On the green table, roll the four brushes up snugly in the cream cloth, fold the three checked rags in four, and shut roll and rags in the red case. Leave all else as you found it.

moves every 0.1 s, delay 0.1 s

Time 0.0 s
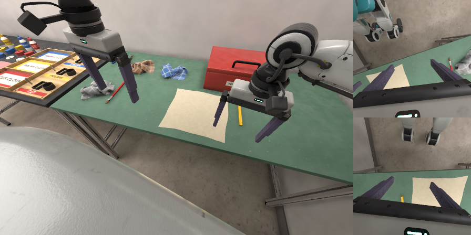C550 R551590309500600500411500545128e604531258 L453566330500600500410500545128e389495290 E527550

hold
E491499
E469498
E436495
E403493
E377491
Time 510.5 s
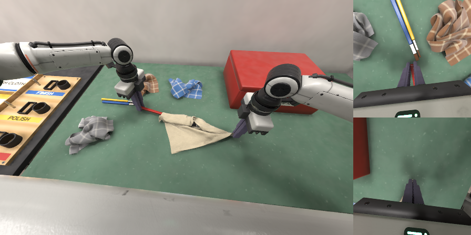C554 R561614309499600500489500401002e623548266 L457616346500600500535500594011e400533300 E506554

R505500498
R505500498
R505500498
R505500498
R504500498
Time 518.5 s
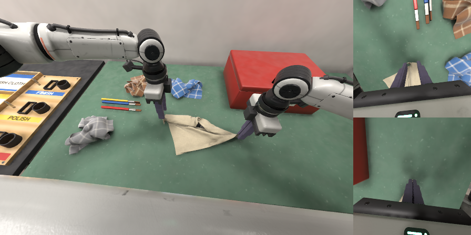C554 R565614308499600500489500401002e625547262 L486604330502600500512500599034e414526306 E506554

L503504496500500501500
L502504497
L502504497500500501500
L502504497500500501500
L502504498
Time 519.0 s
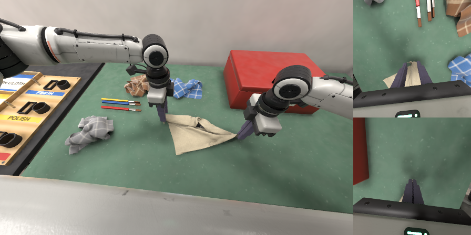C554 R565614308499600500489500401002e625547262 L487607328501600500512500599034e416527307 E506554

L501505499
L500506499
L500506500
L500505500
L500505500
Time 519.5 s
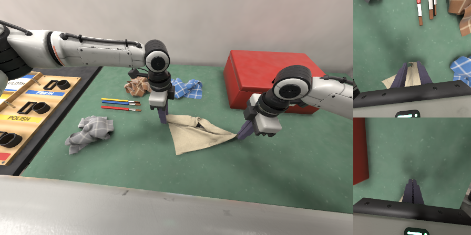C554 R565614308499600500489500401002e625547262 L488610328500600500512500599034e417528307 E506554

L500506500
L500506500
L500505500
L500505500
L500506500
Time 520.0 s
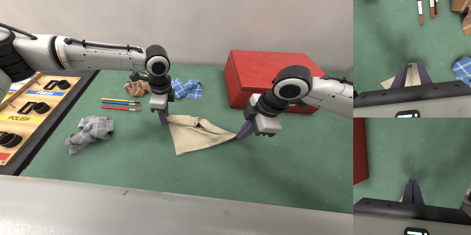C554 R565614308499600500489500401002e625547262 L488613328500600500512500599034e417530307 E506554

L500506500
L500505500
L500503500
hold
hold
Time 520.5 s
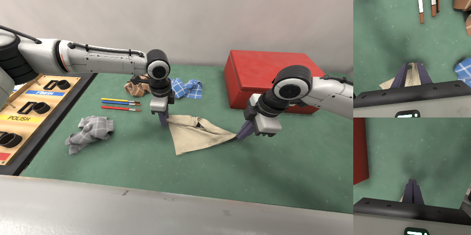C554 R565614308499600500489500401002e625547262 L488615328500600500512500599034e417531307 E506554

L499499500500499501494
L497499499500499501490
L498499499501500500490
L499500499501500500490
hold
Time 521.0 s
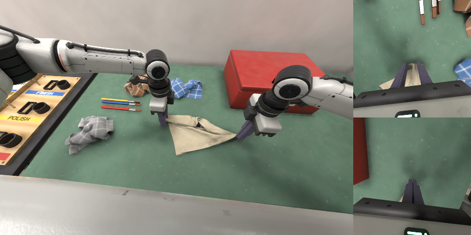C554 R565614308499600500489500401002e625547262 L487615327500600501511500599034e417531307 E506554

L500500500
L500500500499500500490
L500500500499500500490
L500500500500500500490
hold
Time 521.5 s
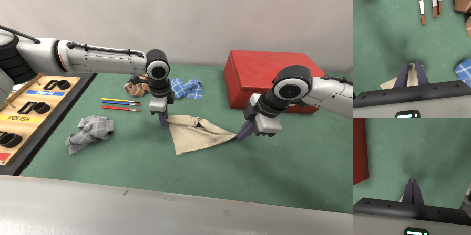C554 R565614308499600500489500401002e625547262 L487615327499600500511500599024e417531307 E506554

L500500500500500500492
L500500500500500500493
L500500500500500500493
L500500500500500500493
hold
L500500500500500500495
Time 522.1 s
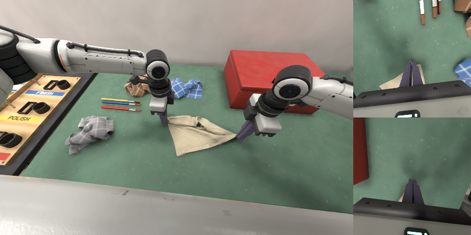C554 R565614308499600500489500401002e625547262 L487615327499600500511500599004e417531307 E506554

hold
hold
hold
hold
hold
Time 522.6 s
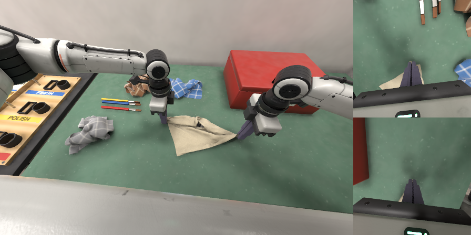C554 R565614308499600500489500401002e625547262 L487615327499600500511500599002e417531307 E506554

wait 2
L500499501
L499497501
L498495501
L498495501
L498495502500500499500
L498495502
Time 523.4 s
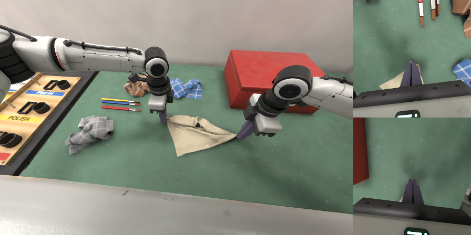C554 R565614308499600500489500401002e625547262 L486613328499600500511500599002e416530307 E506554

L498495502
L498495503
L498495503
L499496503
L499496504
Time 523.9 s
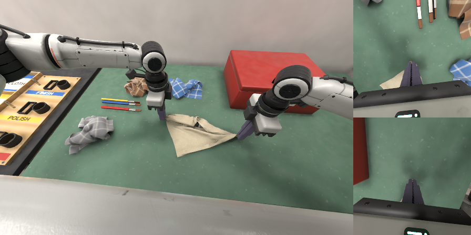C554 R565614308499600500489500401002e625547262 L485610329500600500511500599002e415529306 E506554

L499496505e501495500
L499497505
L500497505
L499497504
L499497504
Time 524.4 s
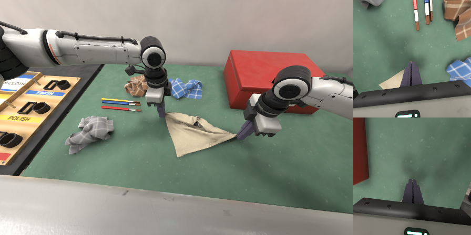C554 R565614308499600500489500401002e625547262 L485609332500600500511500599002e415528306 E506554

L499497505
L500497505
L500497505
L499497505
L499497505
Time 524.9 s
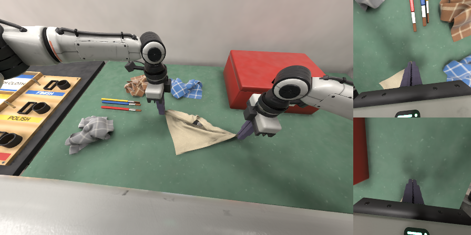C554 R565614308499600500489500401002e625547262 L485607334500600500511500599002e415528307 E506554

L500497505
L500498506
L500498506
L500498505
L499498505
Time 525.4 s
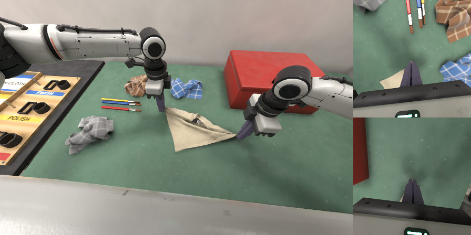C554 R565614308499600500489500401002e625547262 L484606337500600500511500599002e416527307 E506554

L499498505
L499499506
L500500506
L500501505
L499501506
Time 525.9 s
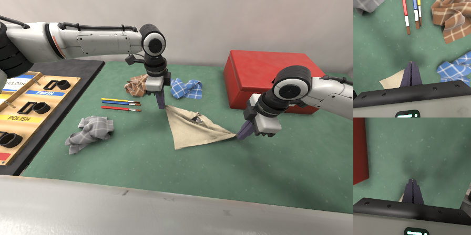C554 R565614308499600500489500401002e625547262 L484605340500600500511500599002e417527307 E506554

L499501506
L499501506
L499501505
L500502505
L500502506
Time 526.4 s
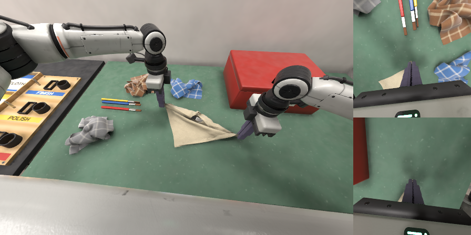C554 R565614308499600500489500401002e625547262 L484605343500600500511500599002e418528308 E506554

L500502506
L500502505
L499503505
L499503505
L500502505
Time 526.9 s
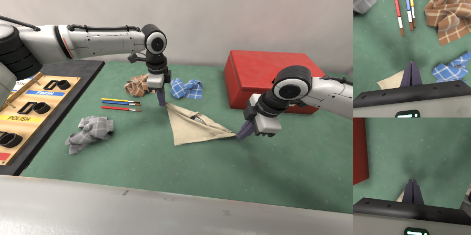C554 R565614308499600500489500401002e625547262 L484607346500600500511500599002e420529308 E506554

L500502506
L499503506
L499503505
L499502505
L500502505
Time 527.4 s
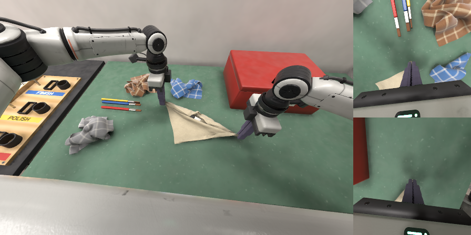C554 R565614308499600501489500401002e625547262 L484608348500600500511500599002e421530308 E506554

hold
hold
hold
L502492501e502493500
L505486502e506490501
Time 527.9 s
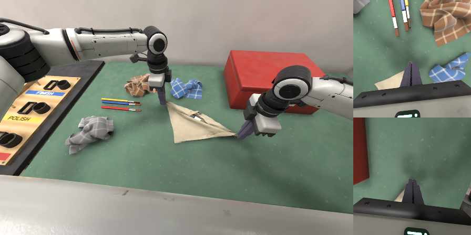C554 R565614308499600501489500401002e625547262 L484609350501600500511500599002e422531309 E506554

L507483503e508489501
L507484502e507493501
L508485502501500501500e508494501
L510486502e510493501
L514486502
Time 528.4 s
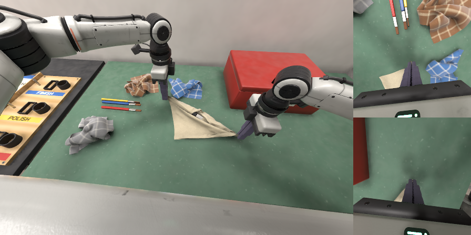C554 R565614308499600500489500401002e625547262 L488601351500600500511500599002e426527309 E506554

L517488503
L520490503
L521491502
L521492502
L520493502
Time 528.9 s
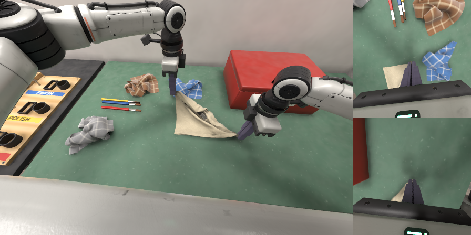C554 R565614308500600500489500401002e625547262 L497595352499600501511500599002e435524310 E506554

L519495501
L517497501
L516498501
L516499500
L515500500
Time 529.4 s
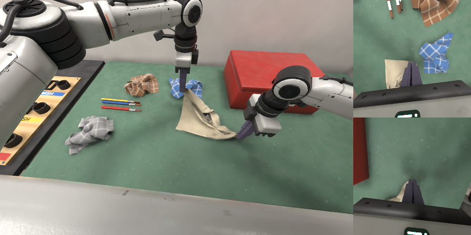C554 R565614308500600500489500401002e625547262 L507592353499600501511500599002e446524310 E506554

L514501500e515498498
L509500500
hold
L500500500500500499500
hold
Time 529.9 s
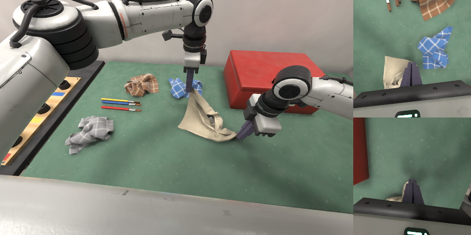C554 R565614308499600500489500401002e625547262 L513592353499600501511499599002e452524309 E506554

L500500500
hold
L493503499
L483508498
L477512497
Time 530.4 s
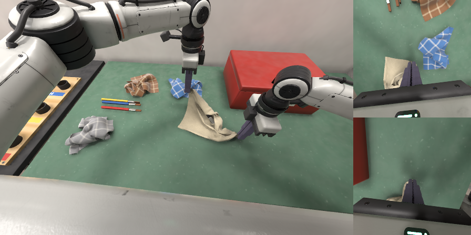C554 R565614308499600500489500401002e625547262 L511593352500600501511499599002e450524310 E506554

L477512497499500500500
L478512497
L478512496499501500500
L478513496
L479514497e481503499
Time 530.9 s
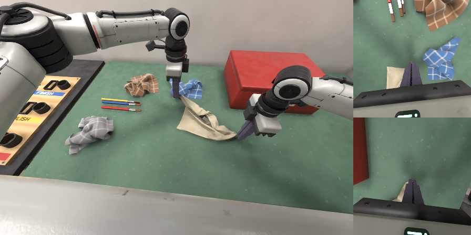C554 R565614308499600500489500401002e625547262 L500599351500600500512500599002e436527310 E506554

L480515497e481503498
L480514496e482503498
L481515496e481506497
L481515497e482508497
L486510498e488505498
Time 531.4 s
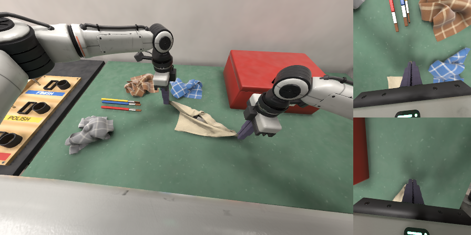C554 R565614308499600500489500401002e625547262 L488608349500600500512500599002e425529309 E506554

L494504499e496500499
hold
hold
hold
hold
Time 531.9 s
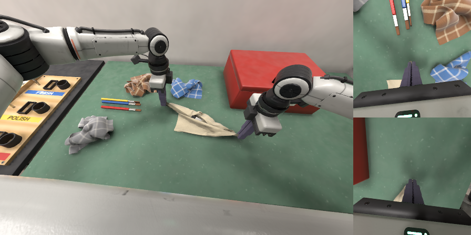C554 R565614308499600501489500401002e625547262 L485610348500600500512500599002e422530309 E506554

L498501501
L496501502
L495501503
L494501503
L494501503
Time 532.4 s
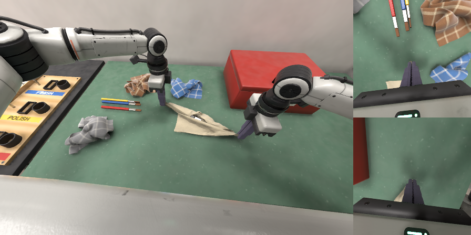C554 R565614308499600501489500401002e625547262 L484610349500600500512500599002e422530309 E506554

L494501503
L494501503
L494500503
L493500503500499501500
L493501503
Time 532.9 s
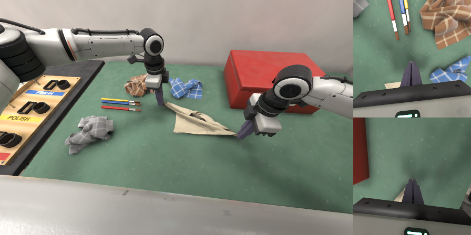C554 R564614308499600501489501401002e625547262 L481610350501600499512500599002e420531308 E506554

L493501504
L493501504
L493501504
L492501504
L492500504
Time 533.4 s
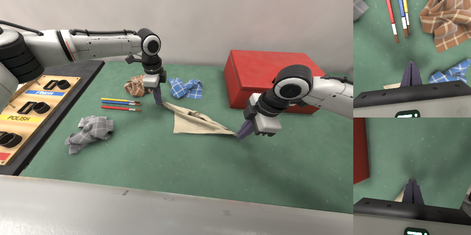C554 R564613308498600501489501401002e625547262 L479611351501600499512501599002e419531308 E506554

L492500504501499501500
L493500504
L494501503
L493501503
L493501504
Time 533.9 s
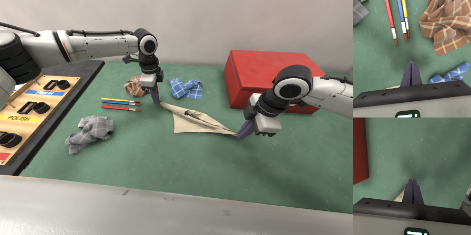C554 R564614308499600501489501401002e625547262 L476612352500600499511501599002e417531307 E506554

L494500503
L496500502
hold
hold
hold
R502492499 L498492501
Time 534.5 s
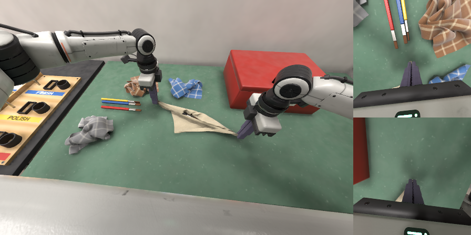C554 R564614308499600501489501401002e625547262 L475612353501600499511501599002e416532307 E506554

R502484499 L499484500
R502481499499500498500 L500481499
R502481500 L500482499
R501481500 L500482499501500501500e500486499
R501481500 L500481499e500487499
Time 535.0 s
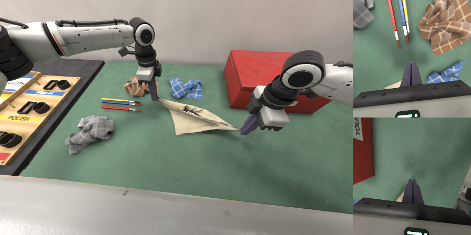C554 R564605308500600501489501401002e625544263 L475604352500600500511500599002e416529307 E506554

R501481499 L500481499
R501480500499500499500 L500482499
R500480500 L501482498
R500480500 L501481498
R500480501 L501481498
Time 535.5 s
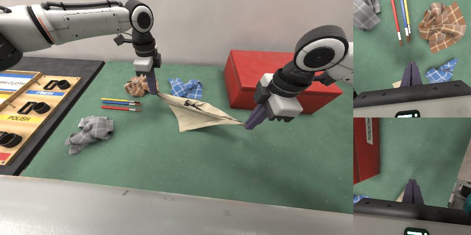C554 R564595308500600500489500401002e624540265 L476594351500600500511500599002e416524306 E506554

R500482500 L501483498
R500489500 L501489499
hold
hold
hold
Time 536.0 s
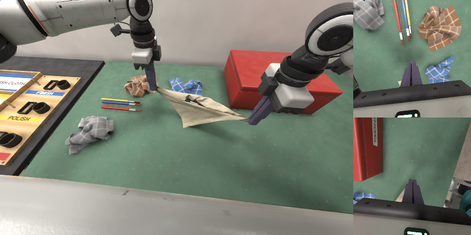C554 R564589309500600500489500401002e624538266 L476588351500600500511500599002e416521306 E506554

hold
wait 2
R500511493 L500510491
R500521486 L500521482e490503497
R500525483 L499525479e489506497
R500524483 L500524479
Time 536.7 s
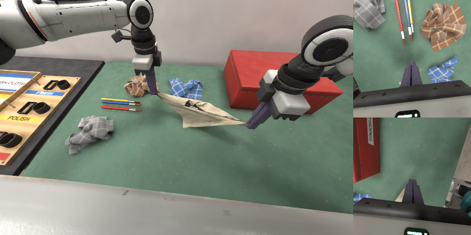C554 R564592307501600500489500401002e625540264 L476592348500600500511500599002e414522305 E506554

R500525483 L500526478
R499524484 L500524480
R497520487 L500519486
R495516491 L501515492
R494514493 L501514496
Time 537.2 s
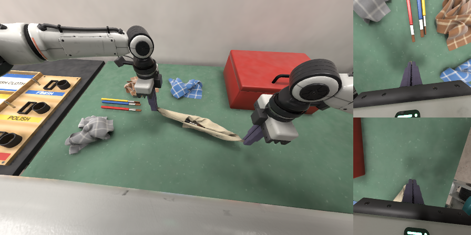C554 R563606297501600500489500401002e627545259 L476606337500600501511499599002e409527304 E506554

R493514493e499504501 L502513496
R493514493e498503502 L502513495
R494513494 L501512496
R496508496 L501507498
hold
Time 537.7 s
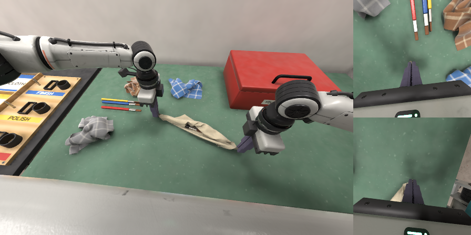C554 R560614294501600500489500401002e627547260 L477613334500600500511500599002e410530305 E506554

L500500500
hold
R500500500500499500512
hold
R500500501500500501526
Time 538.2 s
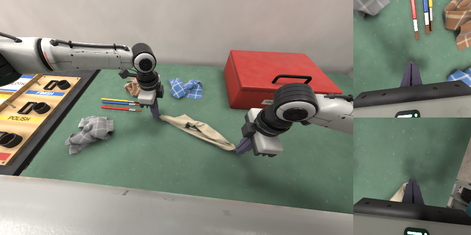C554 R559615293501600500490500401002e626548260 L477614334500600500511500599002e410531305 E506554

R501498501
R501495500
R500489501
R499485502
R496484503
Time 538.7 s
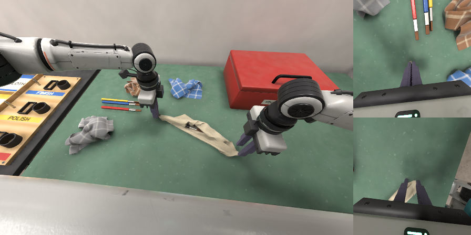C554 R560611294500600500489500401028e627547259 L477614334500600500511500599002e410531305 E506554

R493484504
R486487508500503502500
R478491512501506504500
R473495514501507504500
R470497515501507504500
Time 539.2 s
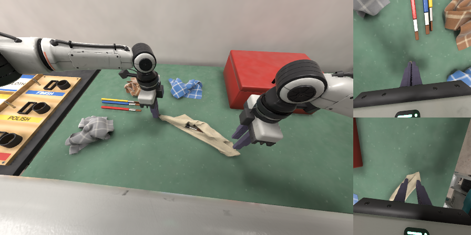C554 R552604298496600501484500401028e623545265 L477614334500600500511500599002e410531305 E506554

R468497516502507505500
R468497516502508505497
R469497515501508505500e481500519
R469497516502507505500
R468497516502507505500
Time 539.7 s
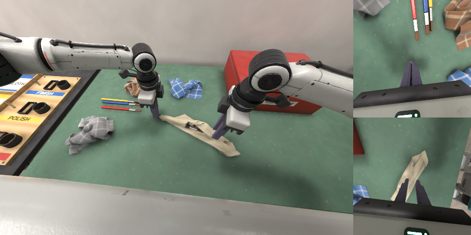C554 R535603306488599504470500405025e613547277 L477614334500600500511500599002e410531305 E506554

R468497516502507505500
R469497516502507505500
R471497515501506504500
R482498509501504503500
hold
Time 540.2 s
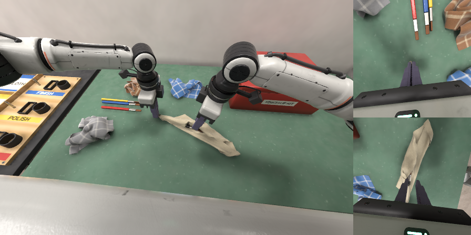C554 R518601315481598508458499409025e602549286 L477614334500600500511500599002e410531305 E506554

hold
R500500500500500500500
hold
hold
hold
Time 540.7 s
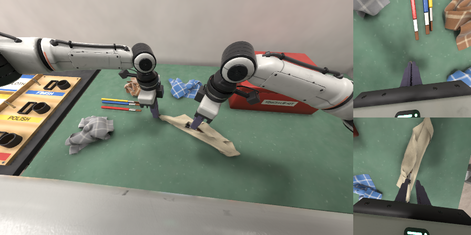C554 R518601315481598509457500410025e601549286 L477614334500600500511500599002e410531305 E506554

R501500500500500500492
R500502501500499498500
R500504501499498496500
R500505502498498495500
R499505502498498496500
R500505502498498496493
R500505502498497495489
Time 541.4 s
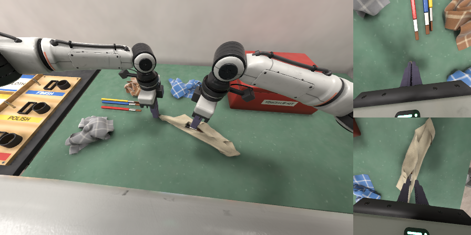C554 R518603316487599506460500408017e597548288 L477614334500600500511500599002e410531305 E506554

R499505502498497495500
R499505502498498495500
R500505502498498495500
R500505502499498497500
R500505501
